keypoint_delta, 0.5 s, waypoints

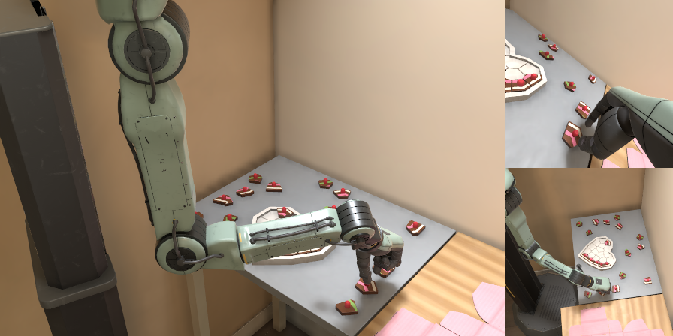R 253 863 934, 1 100 0, 70 -1 71, 10, tips 19 36 149, 21 77 150, 8 52 90, -13 48 79. Camera 1719, -2 52 86, 100 4 0

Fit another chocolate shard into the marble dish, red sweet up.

R493526508506500506492500492t500507500i501489500m500500500r500500500
